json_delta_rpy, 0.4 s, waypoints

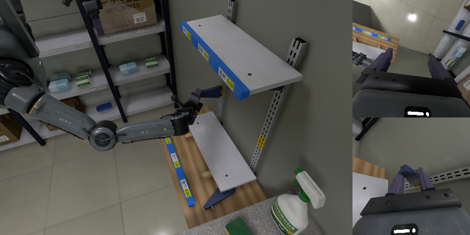R 723 -288 274, 68 70 -21, 35 -6 93, 39. L 391 33 584, 0 0 -100, 0 100 0, 94. Base. Camera 326 -985 954, 25 65 -72, 90 -44 -8

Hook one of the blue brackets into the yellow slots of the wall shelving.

{"right": {"position": {"x": 10.4, "y": -1.6, "z": 0.1}, "rotation": {"roll": 0.0, "pitch": -0.2, "yaw": 0.0}, "grip": 0.00}, "left": {"position": {"x": 0.0, "y": 0.1, "z": 0.1}}, "base": {"forward": -0.2, "left": -0.1, "turn_left": 0.0}}
